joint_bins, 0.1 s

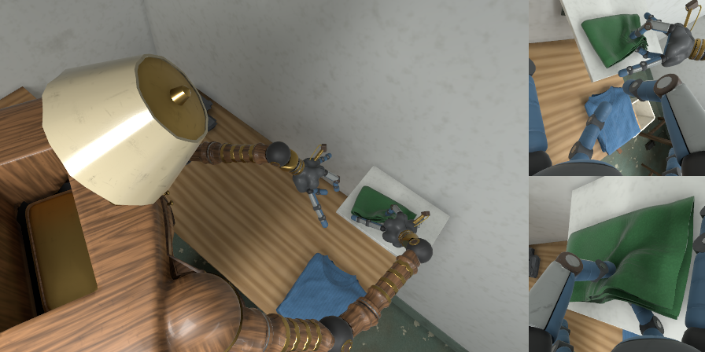R joints 31 45 -57 62 -107 61 -57, 878 -102 1201, 31 64 -70, -31 -63 -71, 10, tips 0 -16 174, 136 0 166, 1 13 172, -139 0 163. L joints 65 31 -92 128 -155 74 13, 662 54 1345, 62 -41 -67, 56 -37 74, 30, tips 0 25 179, 144 0 160, 0 -25 179, -146 0 158. Torso joints 762. Base. Camera 114 -361 2520, 26 42 -87, 90 -44 6

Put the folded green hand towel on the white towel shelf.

130 127 127 131 125 127 132 0 128 128 128 127 128 129 128 128 128 130 128 129 128 128 128 128 128 128 128 40 128 128 128 128 128 128 128 128 128 128 128 128 128 128 128 128
